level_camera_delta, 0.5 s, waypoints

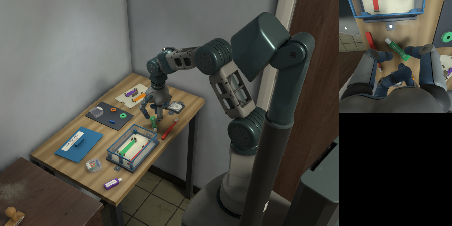R -46 989 1145, -3 100 5, -17 -5 98, 25, tips 0 -22 158, 43 0 158, 0 22 157, 24 0 99. Base. Camera 1827, 0 65 76, 100 0 0

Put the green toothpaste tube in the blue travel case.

R501501494495500498501t500500500i500500500m500500500r500500500 B500500500
